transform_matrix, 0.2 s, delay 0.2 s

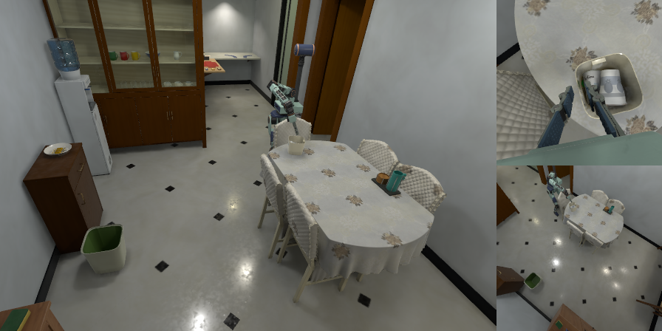R 622 -124 947, 20 38 -90, 94 -34 7, 29. Base. Camera 2699 -1173 2031, -80 23 -55, 24 97 6
matrix: 0.282 0.938 0.203 0.622 0.858 -0.341 0.384 -0.124 0.430 0.066 -0.901 0.947; gripper: 0.029
base: 0.000 0.000 0.000

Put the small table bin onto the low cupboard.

matrix: 0.287 0.936 0.205 0.623 0.856 -0.347 0.383 -0.125 0.429 0.066 -0.901 0.891
